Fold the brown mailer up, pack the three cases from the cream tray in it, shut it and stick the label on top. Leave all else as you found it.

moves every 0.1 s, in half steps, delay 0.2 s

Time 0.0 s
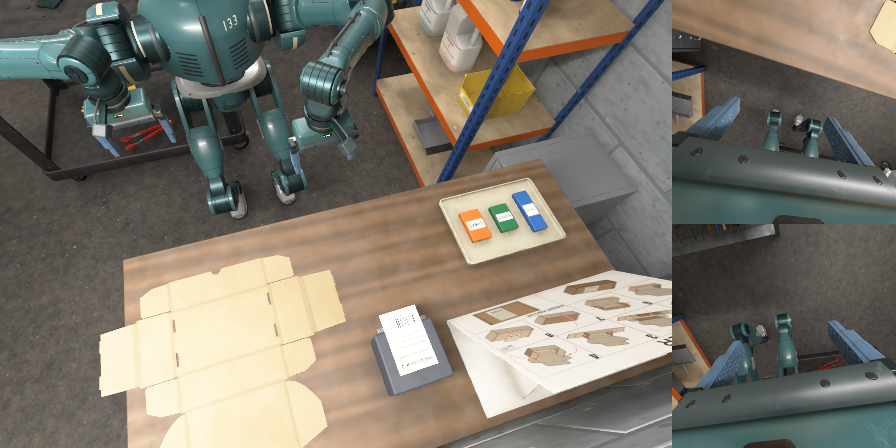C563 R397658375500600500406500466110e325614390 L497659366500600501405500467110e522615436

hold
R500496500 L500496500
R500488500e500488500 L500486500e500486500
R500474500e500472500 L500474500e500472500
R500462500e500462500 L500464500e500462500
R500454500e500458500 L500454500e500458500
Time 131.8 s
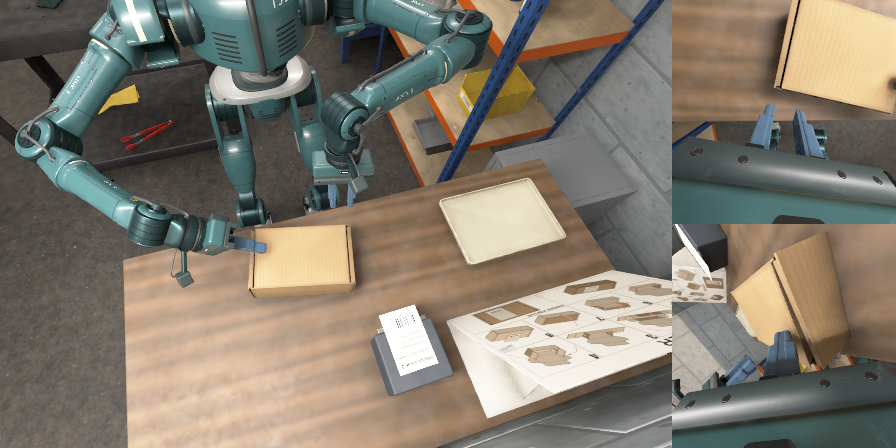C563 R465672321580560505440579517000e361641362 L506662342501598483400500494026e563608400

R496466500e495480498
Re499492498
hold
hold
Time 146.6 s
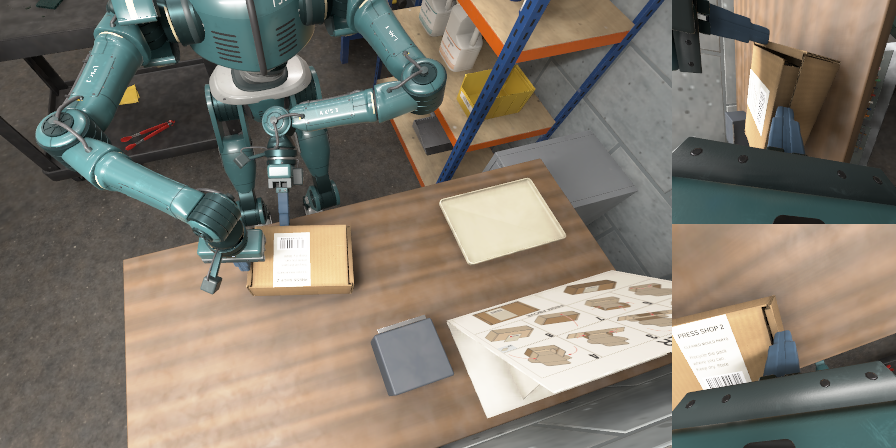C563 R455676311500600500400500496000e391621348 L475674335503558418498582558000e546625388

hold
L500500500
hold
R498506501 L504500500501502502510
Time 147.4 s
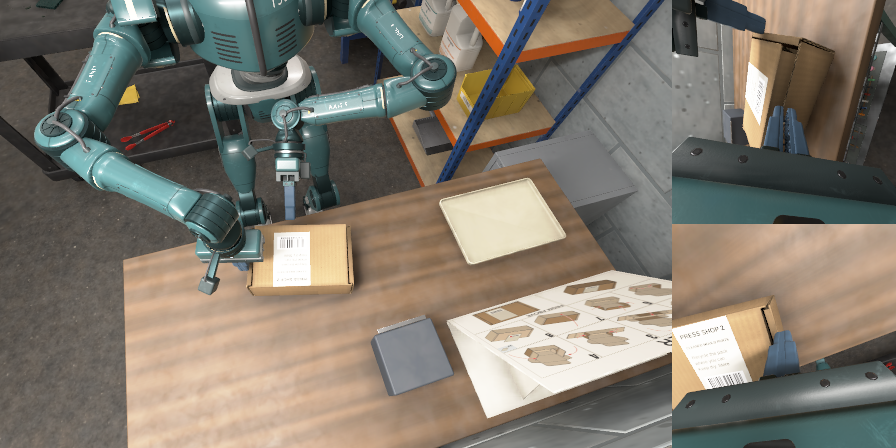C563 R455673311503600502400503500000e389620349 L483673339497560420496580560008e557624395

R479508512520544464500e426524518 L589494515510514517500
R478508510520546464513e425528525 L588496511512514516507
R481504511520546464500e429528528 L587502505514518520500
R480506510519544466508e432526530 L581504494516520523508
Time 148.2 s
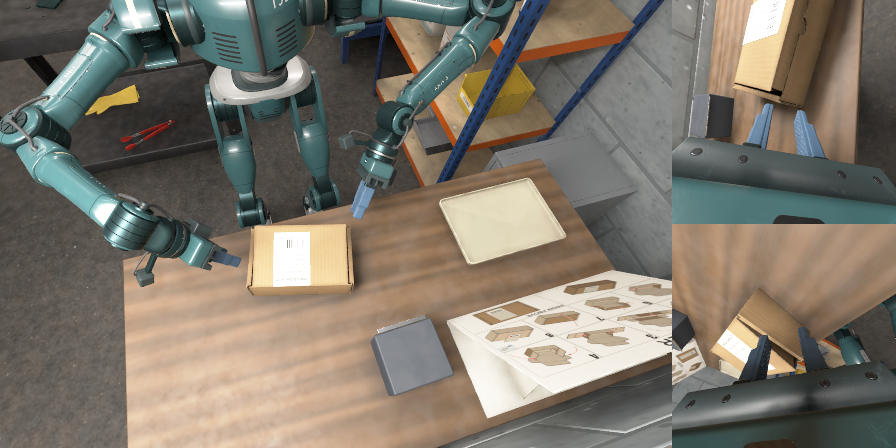C563 R448673315549587510425536556037e365629357 L514673341463567436492566574029e583613429

R493504503508518485503 L517508472509512514508
R497508504511522481500 L515512466512516516500
R504514503512528479500 L515516457516520523500
R507518501515532475500 L510518453516522528500
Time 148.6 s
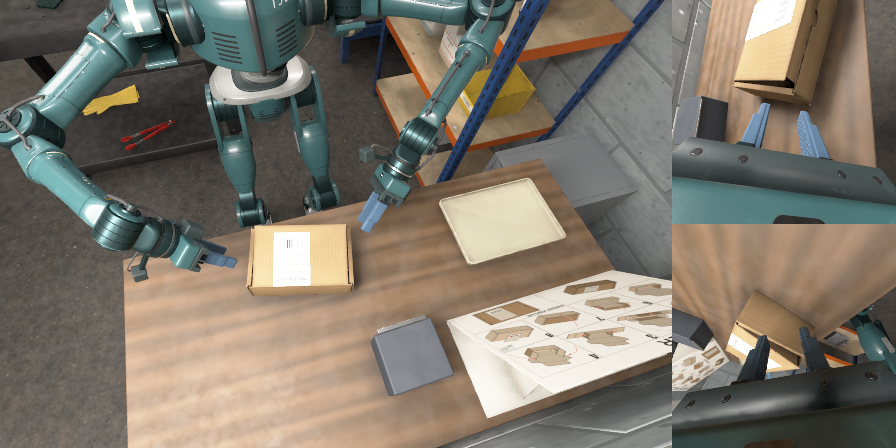C563 R447674316560580507438540568040e359631361 L519675335451567444492560580037e581611426

R511522499517538470500 L501520451516522528500
R513530500519542466500 L490524452515522526500
R515534499520546464500 L477528458513518523503
R514528498517542467500 L475526466510512515500e448546447
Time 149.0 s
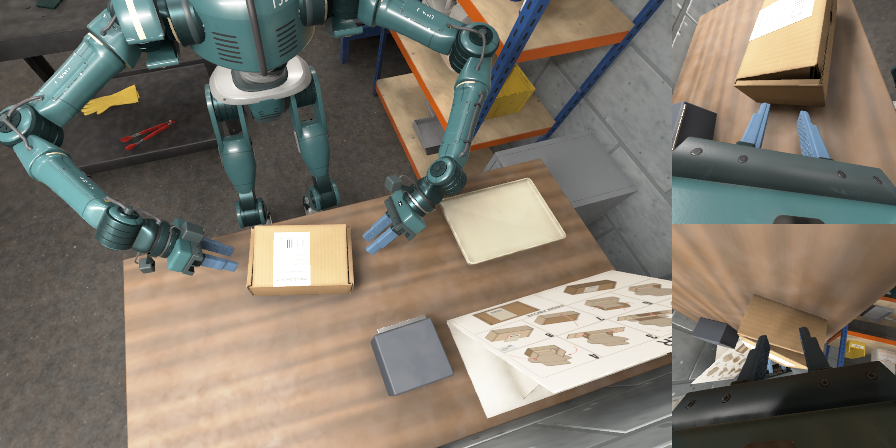C563 R449679316575566498467540586040e353636366 L520679324430561462494548588037e577626418

R506518499510526480500 L484516481506506508500
R502506499 L496506495
hold
R500498500500500500500
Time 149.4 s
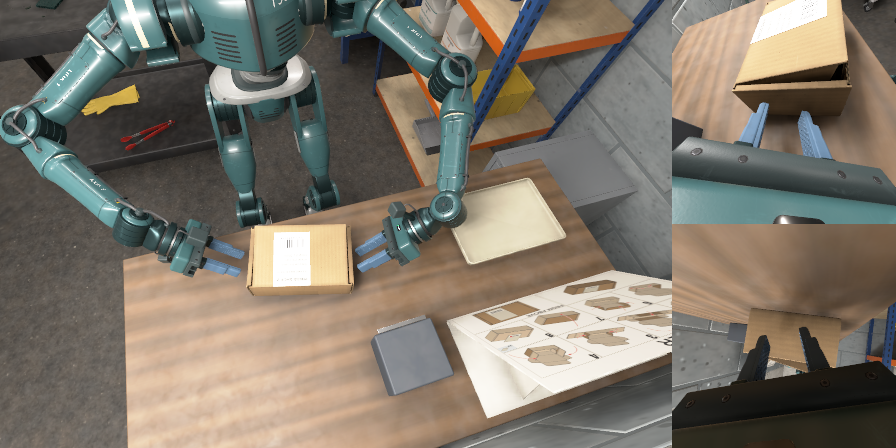C563 R451684316584551484497534594040e349642372 L516683318421555472497542591040e567635406

R500500500
hold
hold
R507500501 L496500500
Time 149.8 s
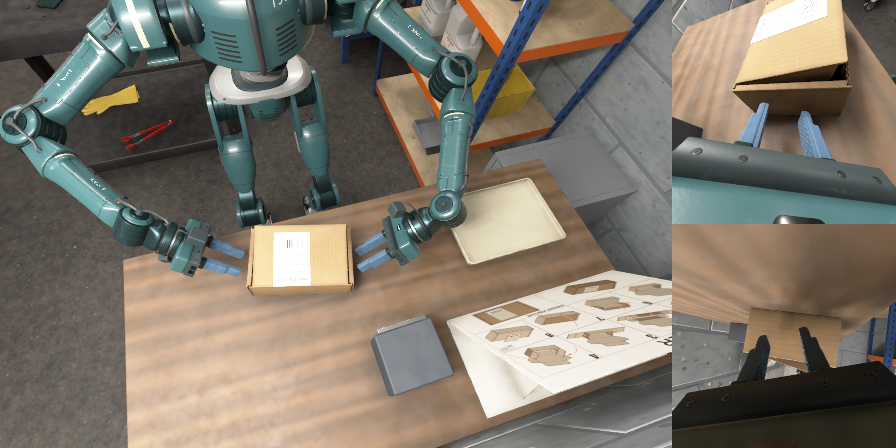C563 R451683316584551484497534594040e349642372 L516683318421555472497542591040e567635406

R513500505 L489500501498502501500
R516500506 L487500502
R515500504 L487500502
R518500505 L489500501
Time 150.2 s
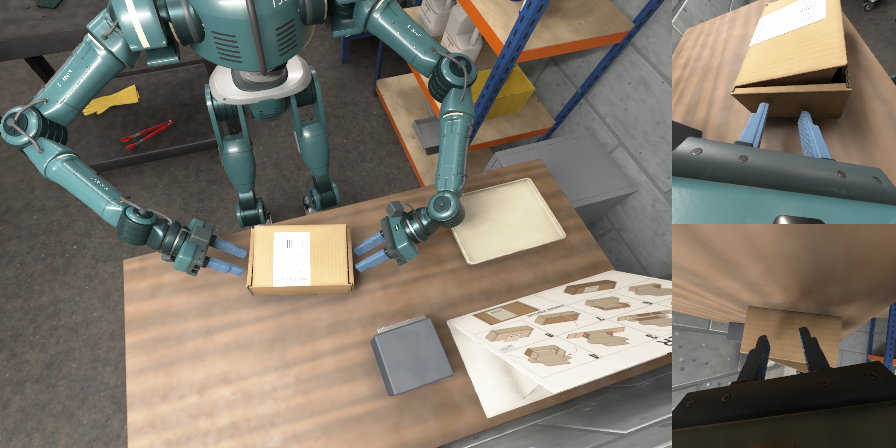C563 R453683317584551484497534594040e350642372 L514683318421555472498542590040e567636406

R515500504500502500500 L490500503
R510500502 L492500502
hold
R508500503
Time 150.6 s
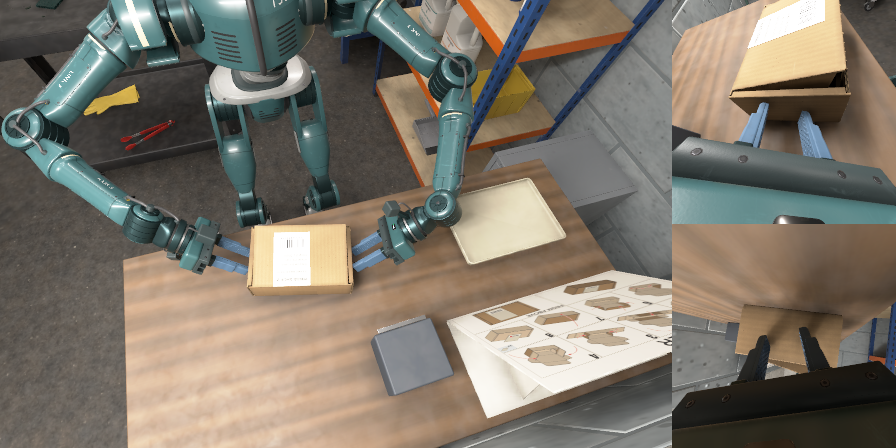C563 R455684318584552483498534594040e351642371 L513683319421555472498543590040e567635406

hold
R508498503502500499500 L490498503
R508490503509496500500 L487492506508498503500
R507482501517494498500 L486486509517496503500
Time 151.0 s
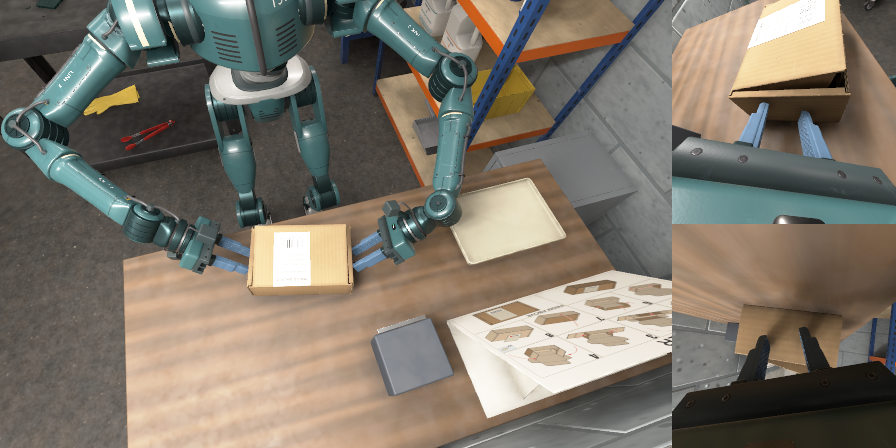C563 R455684318584552483497534594040e351642371 L513683319421555472498543590040e567635406

R507478501524494499500 L484482512521496503500
R505480502527492500500 L484480512524494504500
R505478502529490500500 L482480513527492505500
R507482501531490500500 L483482515529492504500
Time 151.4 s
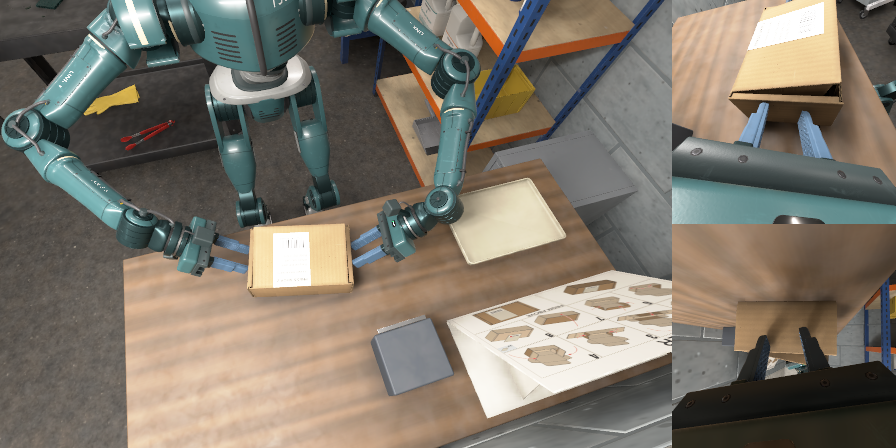C563 R455680318584554494494521598040e352641369 L513680321422558476494531595040e568633406

R508484498531490500500 L485484514531492505500
R508484498530490501500 L485486514532492507500
R506486499530490503500 L488488512532492507500
R506486499530490503500 L491482509532490507500
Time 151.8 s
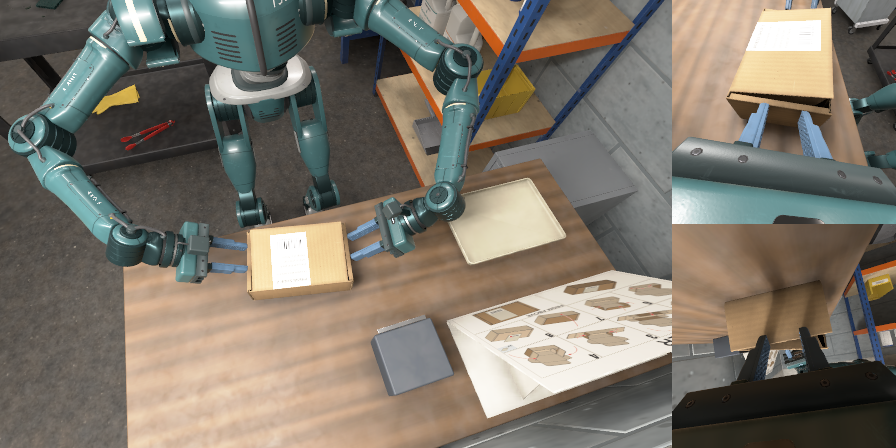C563 R455677317583555511487499599040e357641365 L511677324422560484488510599041e568629405

R508486498530490503500 L491484509532490507500
R505490497531490505500 L494490512531490505500e493506495
R504492494529490506500 L501492511532490507500e493512495
R504494494528492507500 L501494511530492508500e491508491
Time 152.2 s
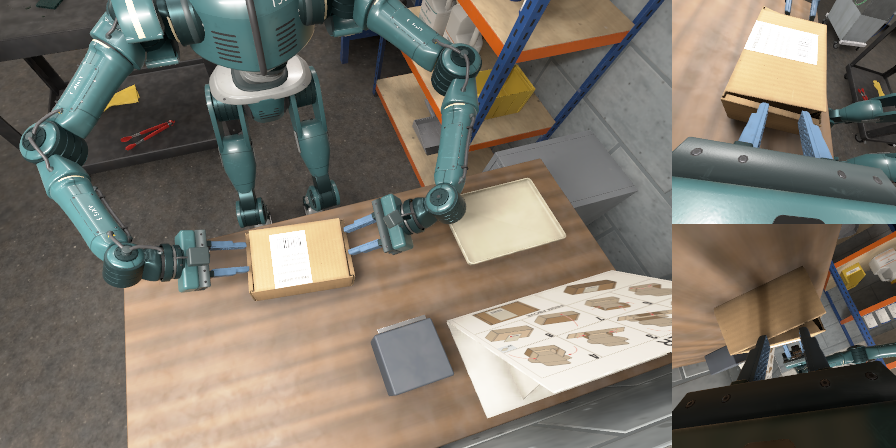C563 R455674316580553529481476595040e365640360 L510674326420560493481486597040e566628403

R505494493530492508500 L500492509530492508500e490510494
R506496495528492507500 L500492509528492507500e492516497
R505498497516494506500 L503500505518494505500e496514500
L501502502
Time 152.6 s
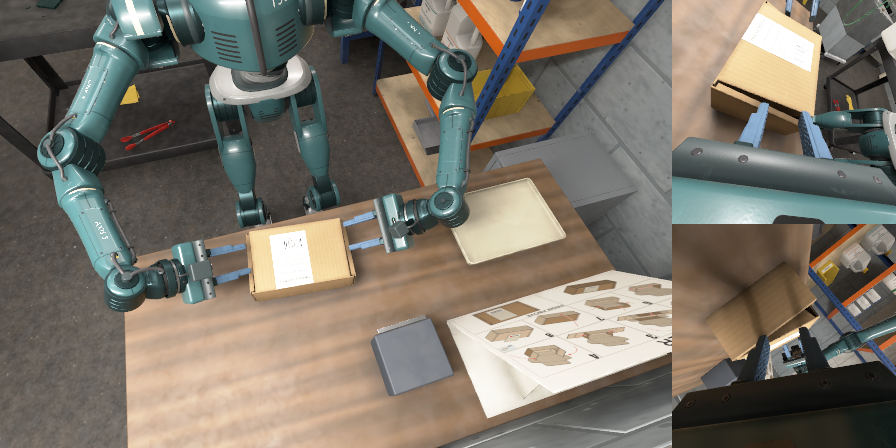C563 R456672315574548547477452585040e379638353 L510672329417555502476461589040e564631402

hold
hold
R475490503485486501500 L512492503500498500500
R452478510467472500504 L526486508501494497500
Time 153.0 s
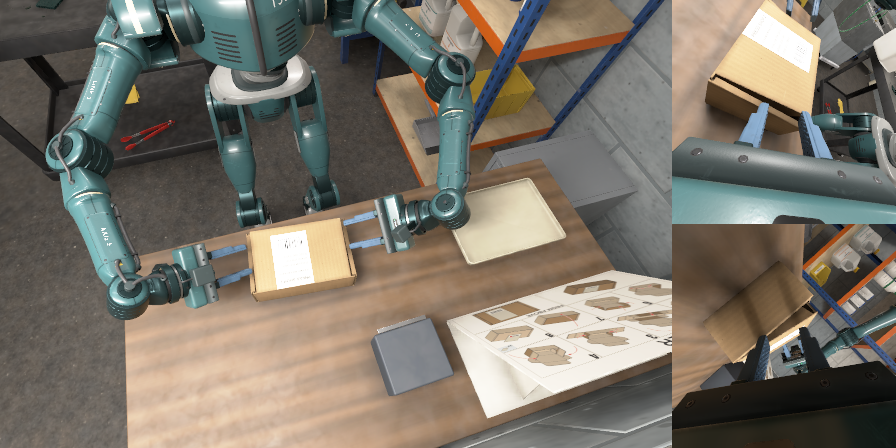C563 R456672315573548549477450584040e381638353 L510672329416555502475458587040e564632402

R457480521455462499500 L529482515499490494500
R475494530447456501503 L526484521498484492505
R484502532445454502500 L518492524498478487500
R486500531445454502503e470474506 L509498527499472485507e546472558
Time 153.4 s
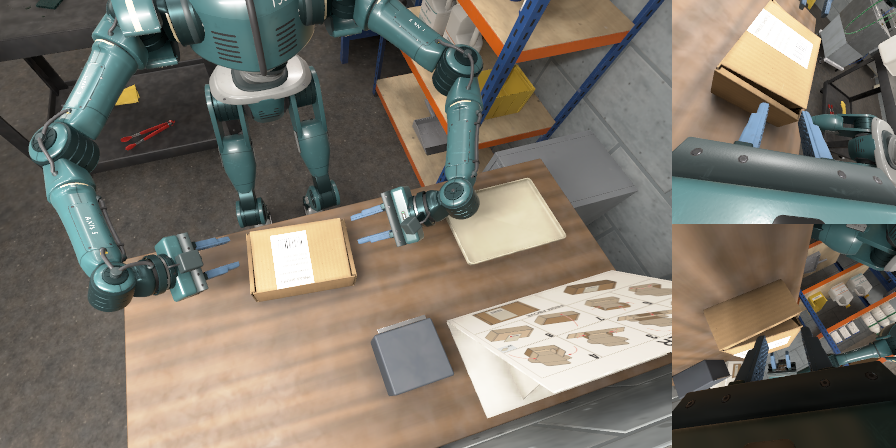C563 R449669318562561550457473586047e376634353 L515669331418557497469459586040e568630405

R484500532446454504500 L503498530499470485500
R486500531448454503503 L503500530498470486504
R487500528447454501500 L500502529497470484500
R489500528445454502503 L497504526498470483504
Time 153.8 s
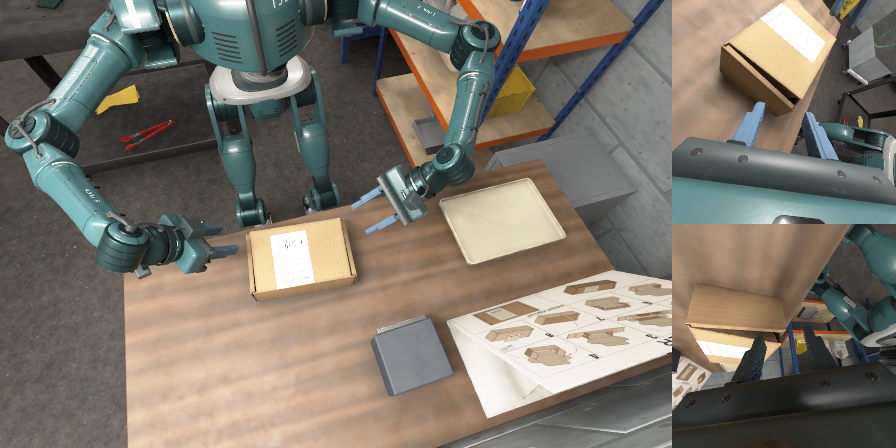C563 R446669325544581539429505570053e369629355 L516669337427566480447464577054e577624418

R492504524445454502500 L493508521499470485500
R499508521445452502504 L486512518499470485504
R508514516447454501500 L479518512499470485500e500468500
R513518514447454501503 L475522508499470485505e493468486
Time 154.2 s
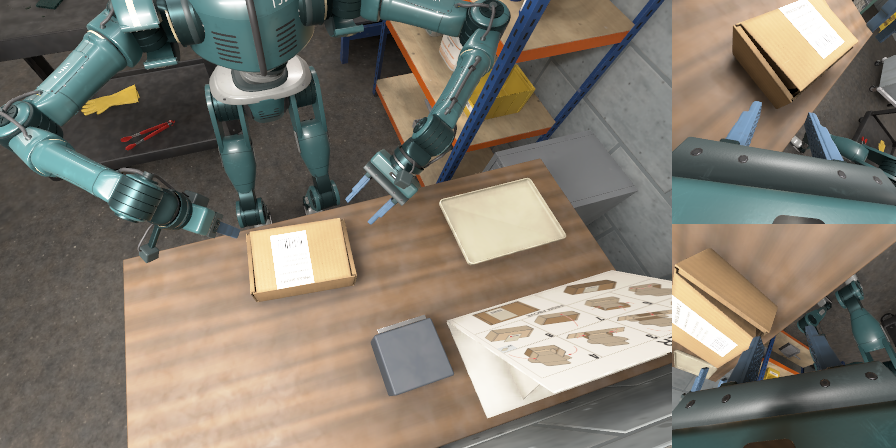C563 R444670331533594513408528528060e361626359 L515671343444574463425475561062e582618428

R516522510447454501500 L471524505499470485500e487474473
R518524509447454501504 L470526503499470485503e483482466
R520520510445454502500 L472526498498474487500e477492458
R520522510445456502503 L477528493499478489500
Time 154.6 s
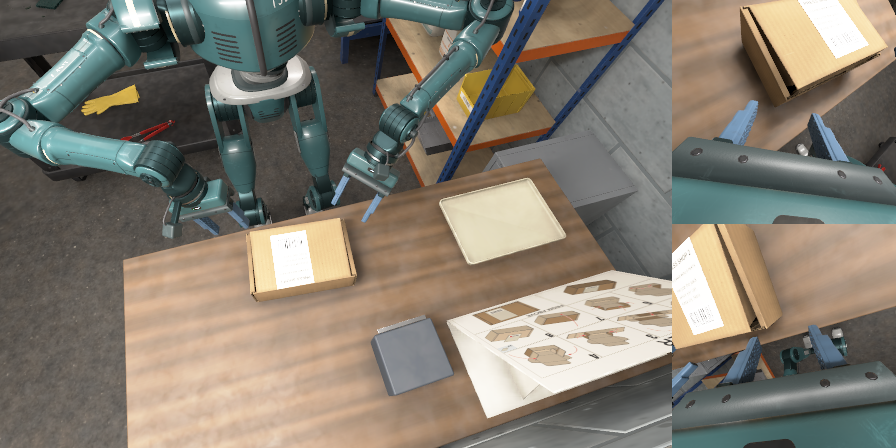C563 R447673333532594489406531487067e359627360 L510675344461579453412483545070e581613425

R526524508447456501500 L482530491499486494500
R529530504452458501500 L487528486
R528542493467472500500 L492528484
R525548483487488500500 L493526486
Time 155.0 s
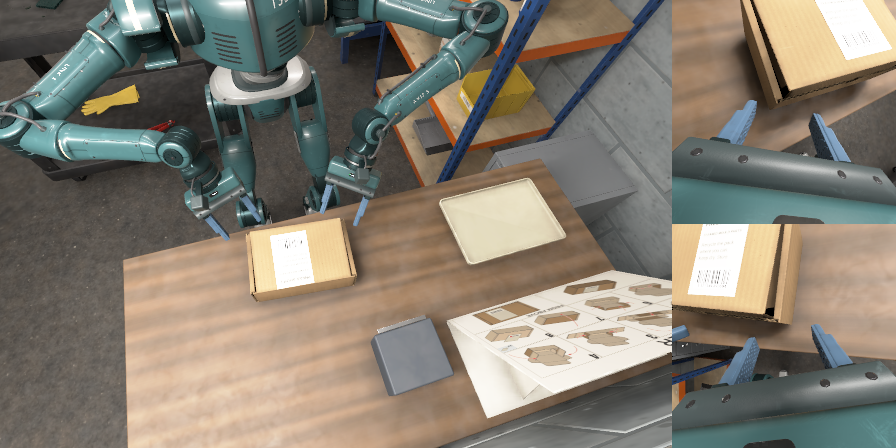C563 R452678335539585465417516447070e357630362 L505681343473581448406490533070e577613416

R516532483 L496516491
R505510493
hold
hold
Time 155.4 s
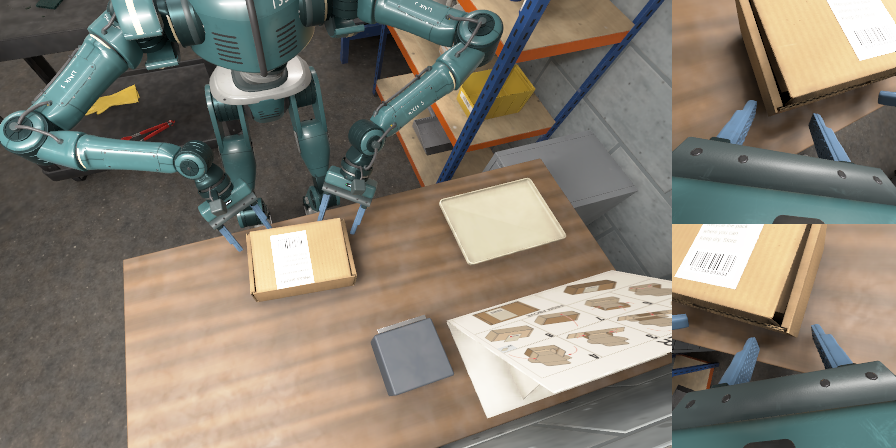C563 R457686332543581460422510438070e359635361 L504686341473581448406490533070e575616413

R511500499500500500500 L492500497499496498500
R521500497500498500500 L484500494
R521500499 L482500495
R518500500 L487500495
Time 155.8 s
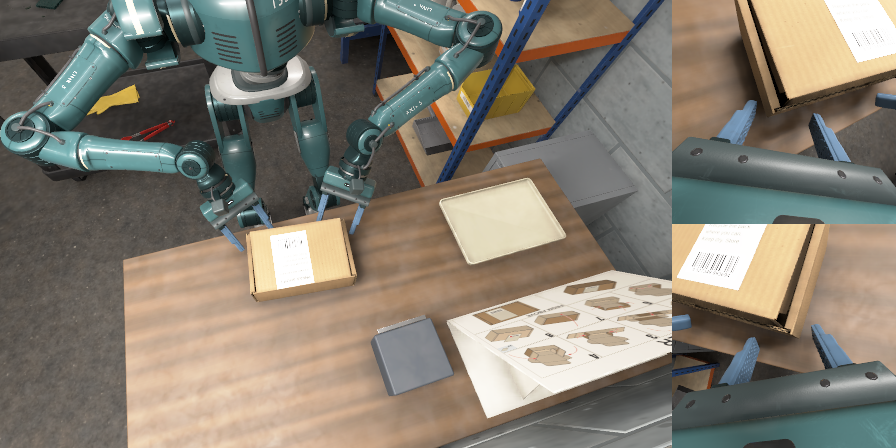C563 R458686333543581460423510437070e360635361 L502686340474581447406490532070e574617412

R517500503 L486500498
R519500502 L483500497501500502500
R518498505
L484500499
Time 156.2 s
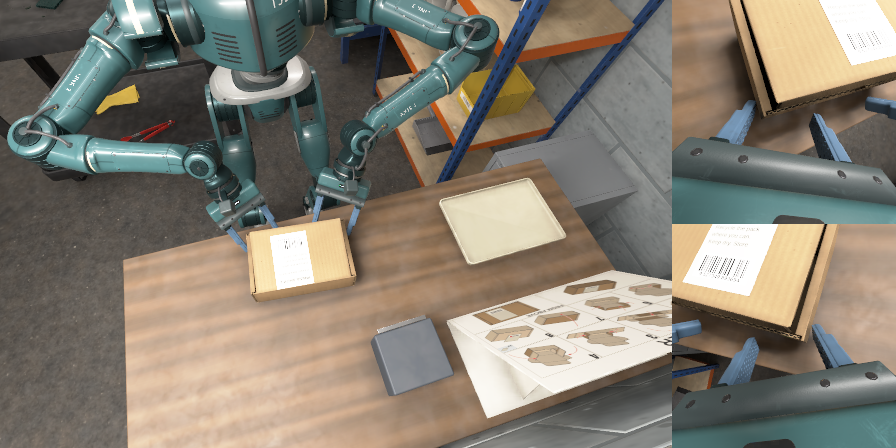C563 R461686332541582459421509439072e364636359 L501686339476581447405492529072e572617410

R516498506
hold
L484498499
R518490505507494497500 L483490497507506505500
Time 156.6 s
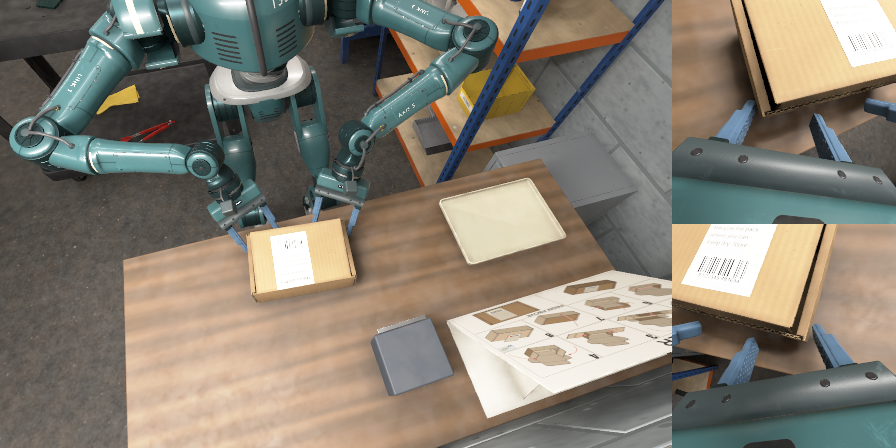C563 R461686332540582459421509439072e365636359 L501686339477581447404492528072e572617409

R521480501514494498500e513478489 L482482495514506506500e487472486
R520472499517492498500 L480474494517508507500
R521470501519492498500 L481472493517508507500
R521470501519492498500 L480474492517508507500
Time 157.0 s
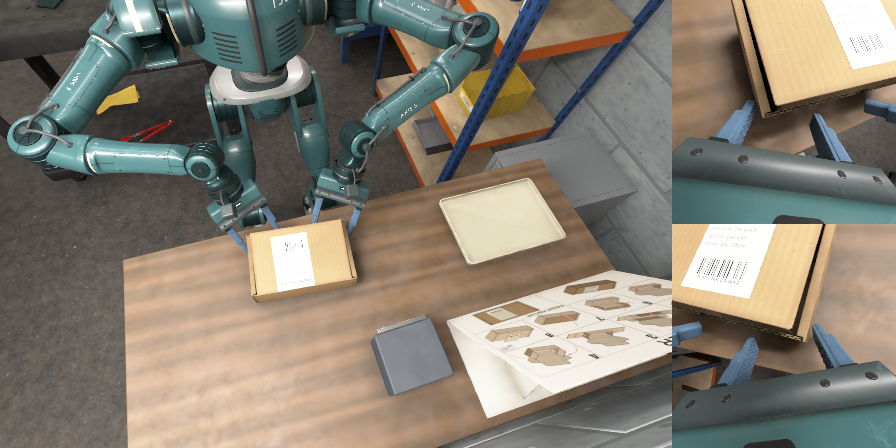C563 R461684331539585464420511441072e366634358 L501684338477585453404489527072e571614408

R520472499516492497500 L480476492515508508500
R519480502511492495500 L479482497
L479490499
L478494500499508507500
